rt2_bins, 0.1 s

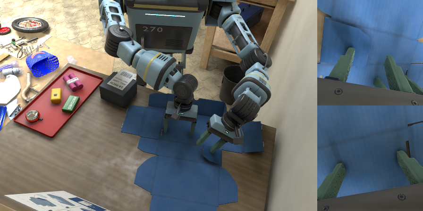R 599 72 16, 18 -2 -98, -14 -99 0, 89. L 682 169 44, 16 -48 -86, -12 -88 47, 52. Base. Camera 1291 -36 906, -68 2 -73, -2 100 5

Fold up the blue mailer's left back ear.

0 128 128 128 128 128 128 47 128 128 125 128 128 128 134 128 128 128
